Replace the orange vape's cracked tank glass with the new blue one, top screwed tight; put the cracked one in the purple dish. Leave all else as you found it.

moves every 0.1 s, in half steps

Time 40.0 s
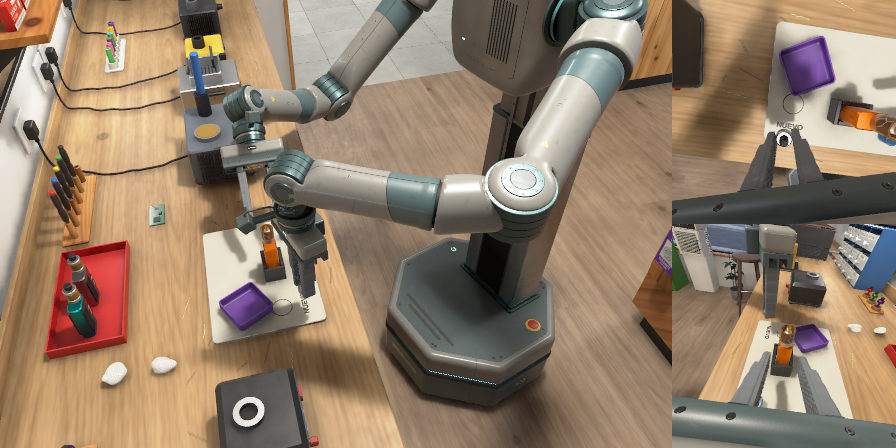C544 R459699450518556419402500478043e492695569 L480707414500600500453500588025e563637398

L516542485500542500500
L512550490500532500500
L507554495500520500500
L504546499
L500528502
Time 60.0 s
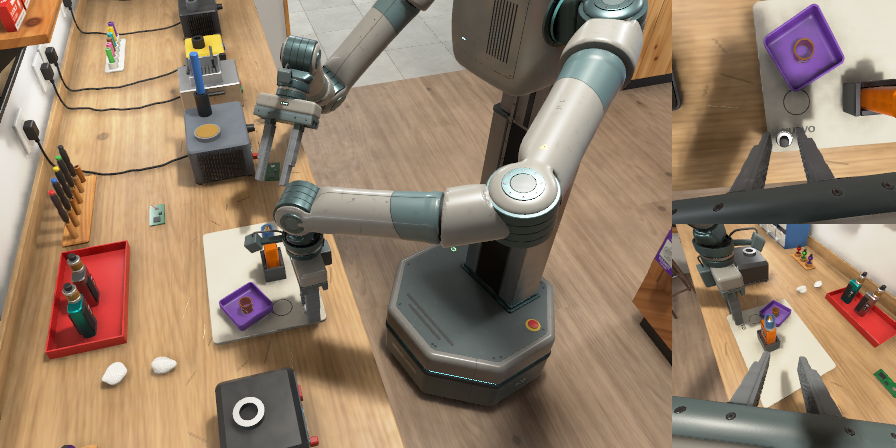C544 R461685468474571434407500536044e488694575 L482719411500600500471500596039e565639398

hold
hold
hold
hold
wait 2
L502486502
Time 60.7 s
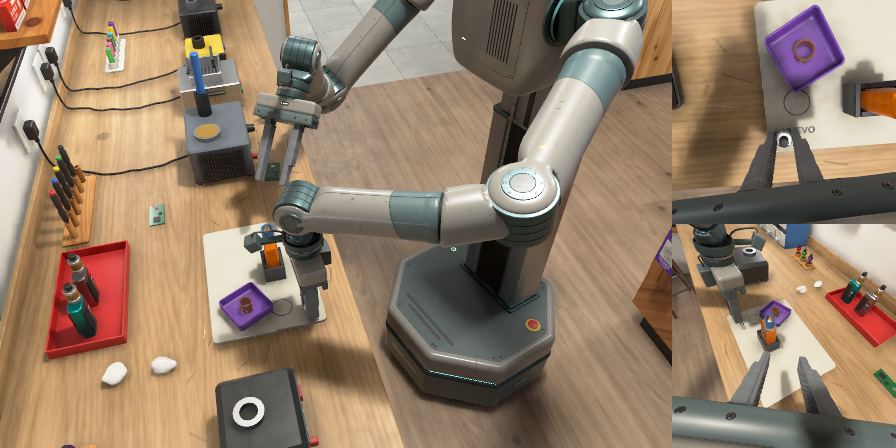C544 R461685468474571434407500536044e488694575 L481719411500600500470500595025e565639398

L503474504
L498450509498496500500
L493434516500488500500
L485424527500476500500
L476422537500466500500
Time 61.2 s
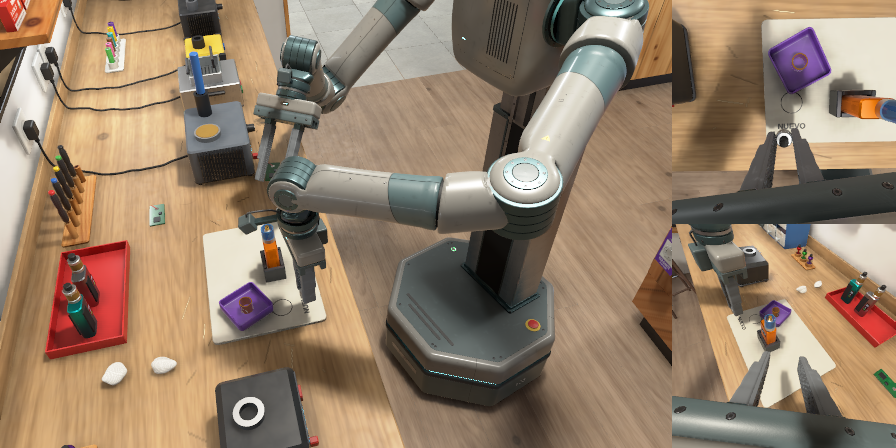C544 R461685468474571434407500536044e488694575 L480707414500600500461500592025e564634397

L473426544500460498500e461460519
L470426546500458498500e456460524
L470428546500458500500
L468430549500460500500
L467438553500460500500
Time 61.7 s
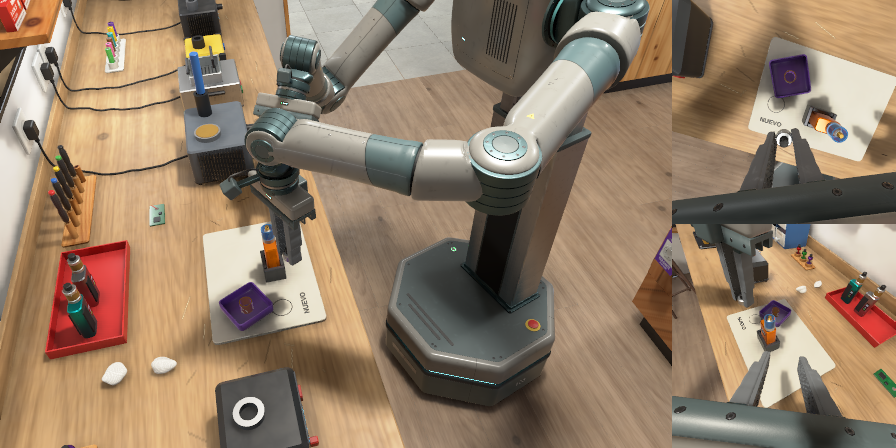C544 R461685468474571434407500536044e488694575 L472691424500600500434500576025e556626401

L464450558500458500500
L457460565500458500500
L455470567500458500500
L459482563500464500500
L467492553500470500500
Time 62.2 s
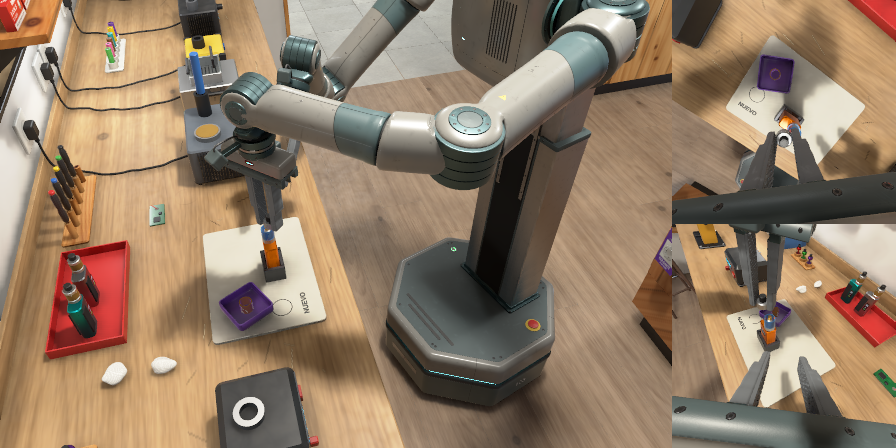C544 R461685468474571434407500536044e488694575 L464684437501600500416501554025e545622411

L480506532500482502500
L493514516
L501514504
hold
hold
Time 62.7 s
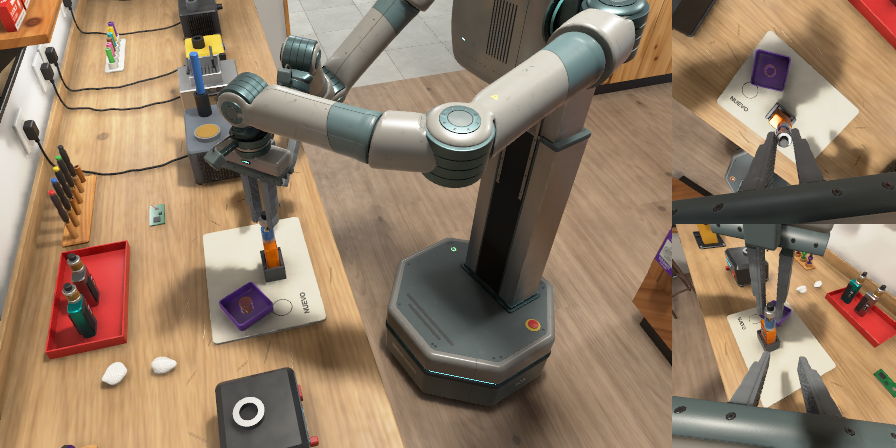C544 R461685468474571434407500536044e488694575 L461686441500600500412500547025e542623414

hold
L502502500
R502498502 L504506499
L504510499
L504512499
L502512502
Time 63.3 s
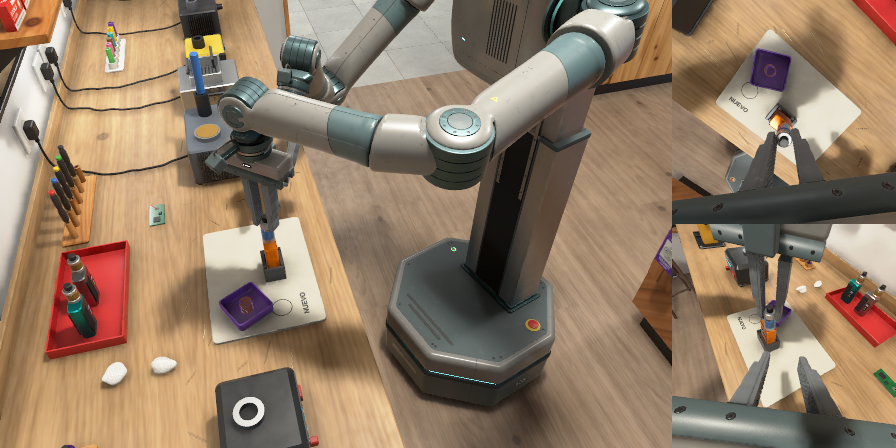C544 R461685468474571434407500536044e488694575 L461689440500600500412500547025e542624414

L502510502
L502506502
hold
hold
hold
L502504502500542500500
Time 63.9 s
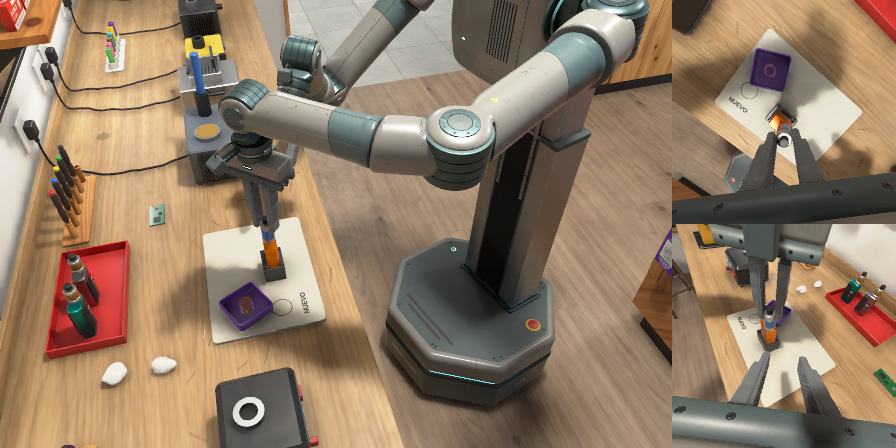C544 R461685468474571434407500536044e488694575 L461689440500600500412500547025e542625414

L502504502500584500500
L502504502500616500500
L502504500500624500500
L502504500498628500500
L502504500498628500500
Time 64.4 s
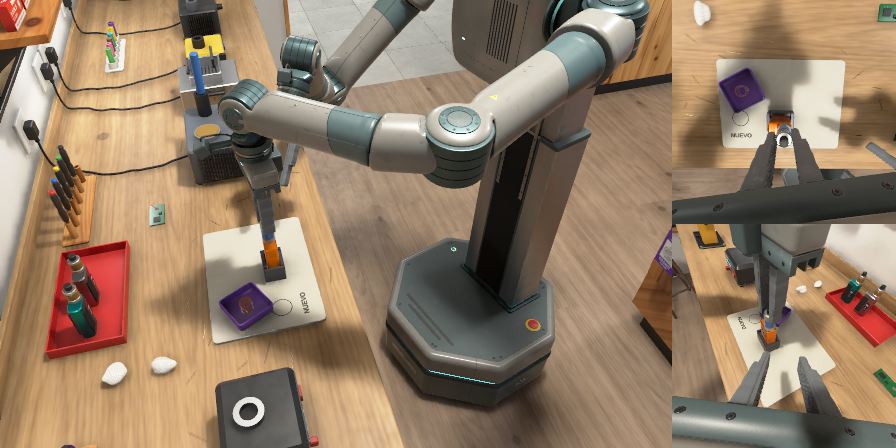C544 R461685468474571434407500536044e488694575 L461689440500600500461500592025e542624414

L502504502500628500500
L502504500500626500500
L502504500500626500500
L502504500500626500500
L502504500500628500500
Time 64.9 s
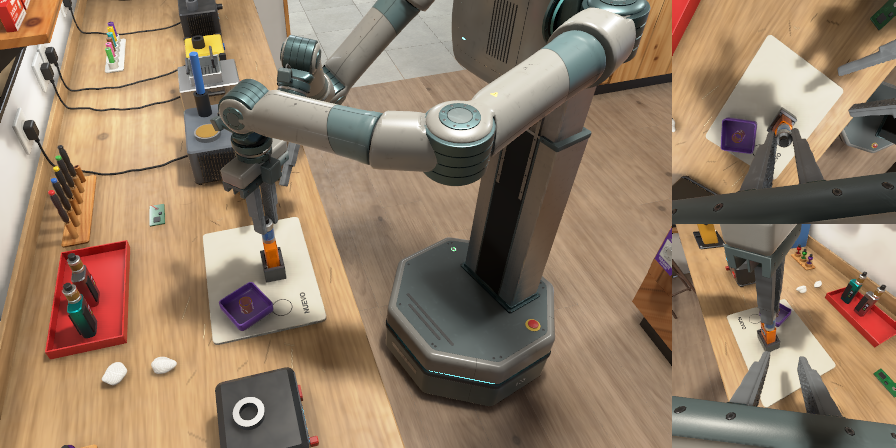C544 R461685468474571434407500536044e488694575 L461689440500600500562500578025e542622414

L502504500500628500500
L502504500500628500500
L502504500500626500500
L502504500500626500500
L502504502500628502500
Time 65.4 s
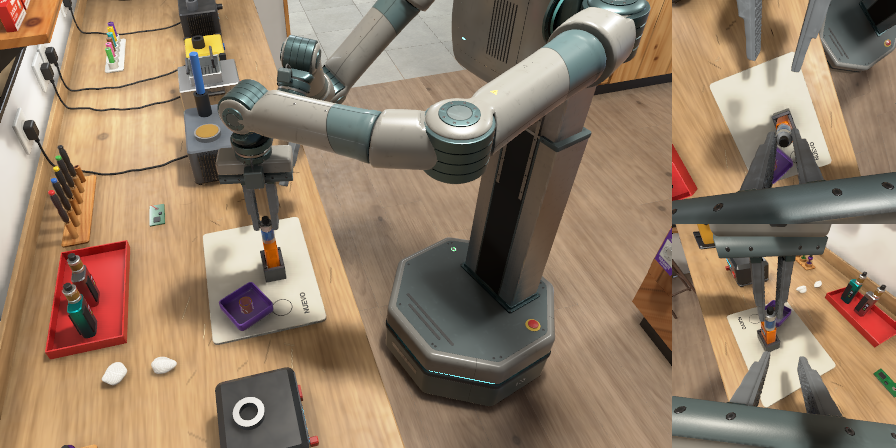C544 R461685468474571434407500536044e488694575 L461689440500600500600500493025e542621414

L502504502500628502500
L502504502500628502500
L502504500500626500500
L502504500498626500500
L502504500498626500500
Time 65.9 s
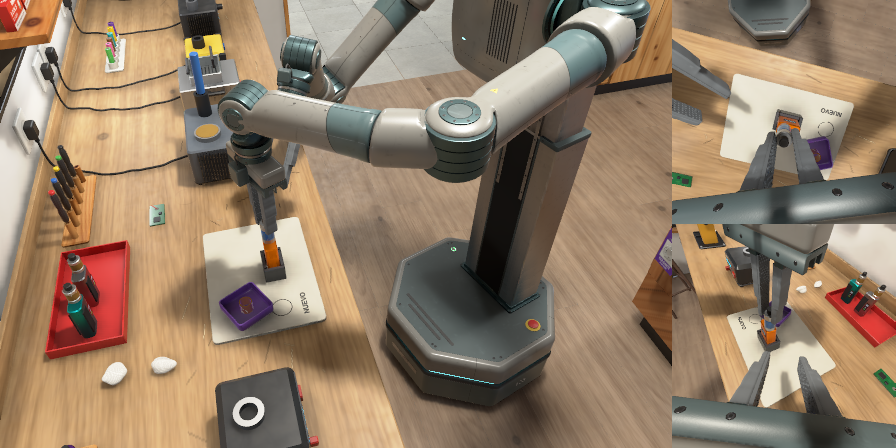C544 R461685468474571434407500536044e488694575 L461690440500600501551500414025e542621414

L502504502500622500500
L502504502500592500500
L502504502500558500510
L502504502500528500508
hold
